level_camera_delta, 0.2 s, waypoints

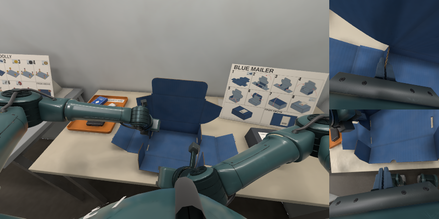R 5 445 167, -34 83 43, 93 38 1, 2. L -68 487 399, 8 88 48, 99 0 -16, 2. Base. Camera 535, 0 67 74, 100 0 0

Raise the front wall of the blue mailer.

R493503496499499501504 L500507500498500501498 B500500500
